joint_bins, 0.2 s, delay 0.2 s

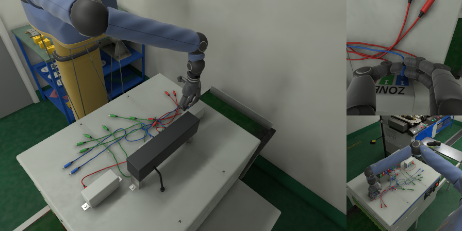R joints 100 8 -114 81 -69 13 72, 840 65 24, 0 -1 -100, -1 100 -1, 2, tips 0 -15 160, 15 7 162, -15 11 161. Torso joints 933. Base. Camera 1302 -660 887, -41 54 -74, 73 68 9

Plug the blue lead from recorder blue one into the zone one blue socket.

128 127 128 125 128 129 126 0 128 128 128 128 128 128 128 128 128 128 128 128 128
